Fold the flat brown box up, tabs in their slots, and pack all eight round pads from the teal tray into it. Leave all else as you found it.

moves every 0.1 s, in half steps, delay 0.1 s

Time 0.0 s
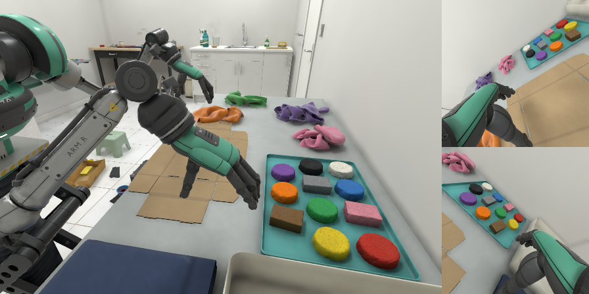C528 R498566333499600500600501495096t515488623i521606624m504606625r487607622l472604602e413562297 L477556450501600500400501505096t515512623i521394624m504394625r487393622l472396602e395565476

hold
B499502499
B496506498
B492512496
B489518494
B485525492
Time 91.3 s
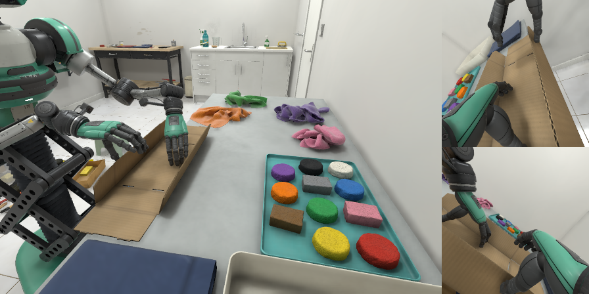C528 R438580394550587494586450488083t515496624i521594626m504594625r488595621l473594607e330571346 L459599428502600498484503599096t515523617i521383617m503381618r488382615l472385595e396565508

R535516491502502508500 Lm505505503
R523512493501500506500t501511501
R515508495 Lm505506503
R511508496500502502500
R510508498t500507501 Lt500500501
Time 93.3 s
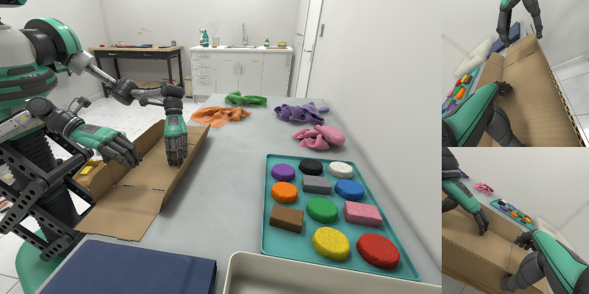C528 R432583389532595503592469477081t516500625i521596626m504596625r487597622l472597606e326568342 L459599428501600497485503599096t515523616i521383617m505382618r488382615l472385595e396565507

Lm498509503
R504502499500500502500 Lm498509503
R504502501 Lt503498501
R501504496502500502500
R500516467510500508500
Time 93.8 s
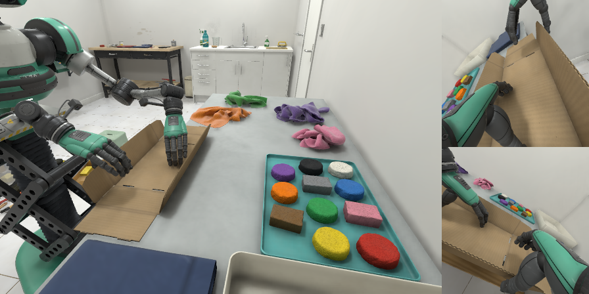C528 R426586385527596508593475474083t515498624i521596626m504596625r487597622l472597606e322566340 L459599428501600497486503599096t515524617i521383617m505382618r488382615l472385595e396565507

R499530433520502517500
R511532422522502520500 Lm497510504
R526530434520500521500
R553520457514498518500
R572514482507498517500 Lt503497501
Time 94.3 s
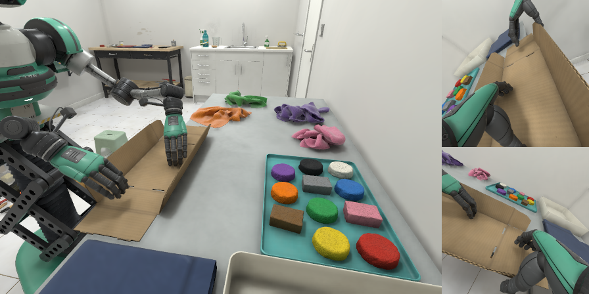C528 R426592374517597520595490471084t515497624i521596626m504596625r487597622l472597606e320560335 L459599428501600497486503599096t515524617i521383617m504382618r488382615l472385595e396565507

R578508511504498511500
R572504533501498506500
R553502553
R534502569t502501501
R520502572
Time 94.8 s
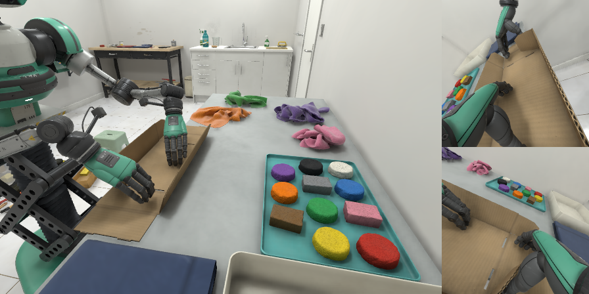C528 R443594376506596526596502473084t513496624i521596626m504596625r487597622l472597606e338565342 L459599428501600497486503599096t515523617i521383617m504382618r488382615l472385595e396565507

R516502560500500500500t503501501
R507502507500496500500t504501500 Lm498511504
R500502447500494498500
R493502403500494498500 Lt503498501
R493502389500492498500t500499500e460468453
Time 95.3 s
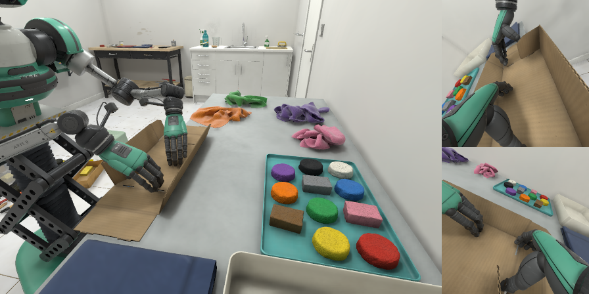C528 R446594384505597525597501475082t516499625i521596626m504596625r488597622l472597606e342566345 L459599428501600497486503599096t515523617i521383617m504382618r488382615l472385595e396565507

R501502390499490496500t499499500e469466457
R512502396499488496500
R539502415499484496500t499500500 Lm497512504
R567500436499480496500
R575500477499476494500
